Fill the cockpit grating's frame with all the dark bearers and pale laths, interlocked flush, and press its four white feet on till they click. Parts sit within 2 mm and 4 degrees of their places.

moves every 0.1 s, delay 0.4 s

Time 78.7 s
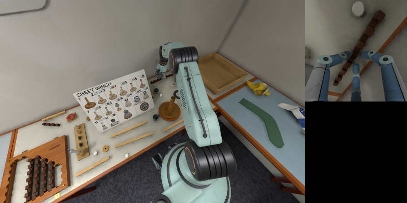C556 R520666428496600506452493588030t500477647i520512646m480511647e531568346

Rt500501499i496497500m505497500
Ri495496499m501499499
Ri497497499
Rt500508498i495497497m506496497
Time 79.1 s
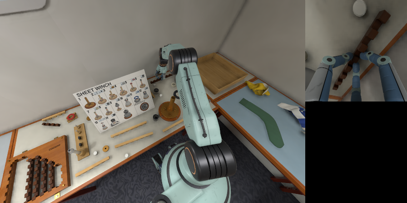C556 R520667428496600506452493588019t500484648i516509647m484509647e531568346

Rm507496497
Rt500507498
R500495500i496496497
R500487500
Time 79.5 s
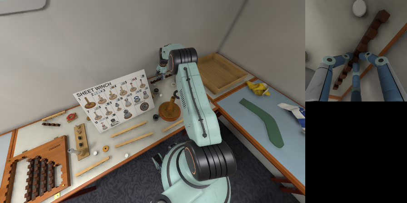C556 R520667428496600506452493588018t500483647i514508647m484509647e531568346

R500473501
R500464500
R500475500
hold
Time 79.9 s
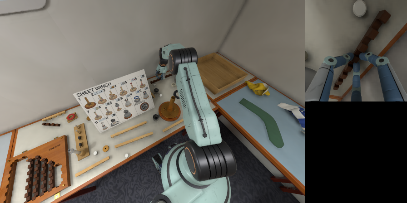C556 R520666428496600506452493588017t500485647i514510647m485510647e531566346

R500499501
R500500500
R499498498
R493487493500503500500
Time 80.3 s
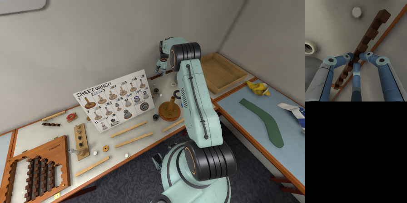C556 R520655428496600506453493588017t500485647i514510647m485510647e532561344

R485474487500507499500
R478461479500510499500m505494498
R473453474500512500500
R471449472500514500500
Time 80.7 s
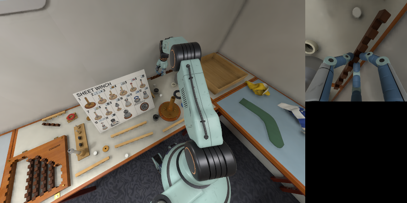C556 R519654427496600506453493588017t500485647i514510647m485510647e531559342

R471451472499514499500i495495497m506494496
R471451472499513499500t500506497i494495497m506493496
R470452471499513500500m507493496
R470452470499513500500t500507497
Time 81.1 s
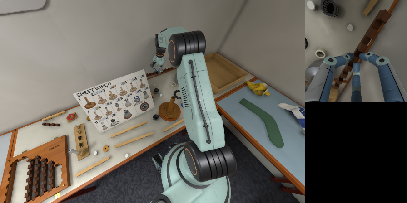C556 R509636418498600508468492594017t500485647i514510647m485510648e526543332

R470453469499513500500
R468454467500514499500
R469459467500514499500
R472466470499512500500
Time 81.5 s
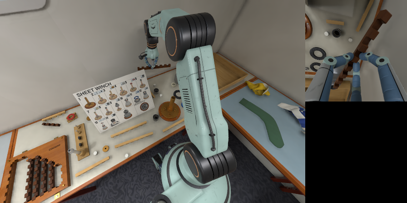C556 R497615406500600508488492599017t500485647i514509647m485509647e522531319

R479475476499509500500
R489486486
hold
hold
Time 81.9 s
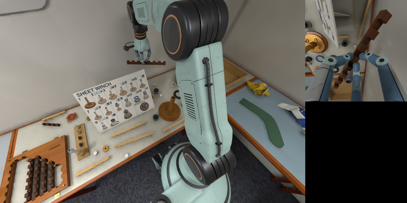C556 R483596392503600508508492599017t500485647i514509647m485509647e519523309

R500500501
hold
B500502500
R500500500500501500500 B500505500
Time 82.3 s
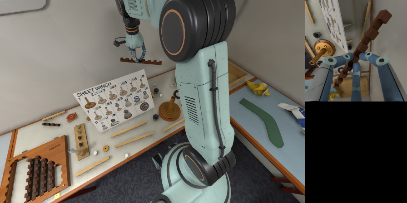C556 R479591386504600507514492599017t500485647i514509647m485509647e519522306

B500508500
B500510500
B500513500
B499517500
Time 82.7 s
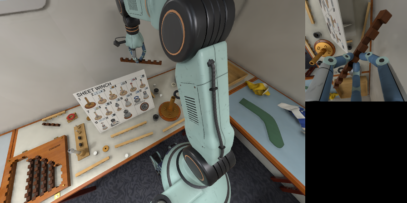C556 R479591386503600507514492599017t500485647i514509647m485509647e518522306

B499520500
B500522500
B500524500
R500501501 B500527500
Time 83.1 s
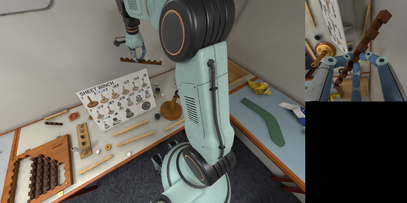C556 R479591386503600507515492599017t500485647i514509647m485509647e517522306

B500529500
Ri495494498 B500532500
B499533500
B499534500
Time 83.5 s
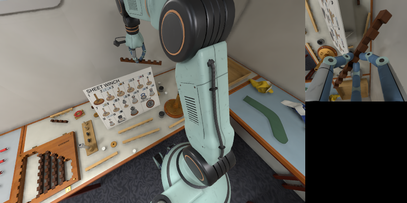C556 R479591386503600507515492599017t500485647i514509647m485509647e517522306

Rt500506498i496495498 B499535500
Rt500505498i497496498m506494497 B500536500
B500538500
B500540499
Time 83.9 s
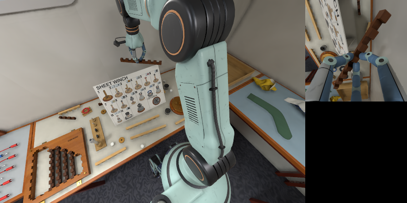C556 R479591386503600507515492599016t500485647i514509647m485509647e517522305

Rm505494497 B499540499
B499539500
B500538500
B500539500
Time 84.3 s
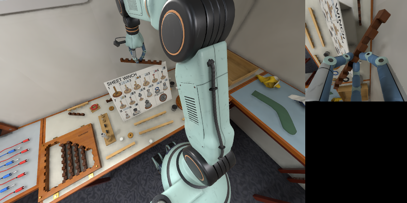C556 R479591386503600507515492599017t500484648i514509647m485509648e516522305

B499538500
B499538500
B500537500
B500535500
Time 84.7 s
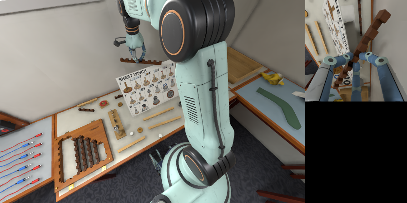C556 R479591387503600507515492599017t500484648i514509647m485509648e516522305

B500533500
B499531500
B499530500
B500528500
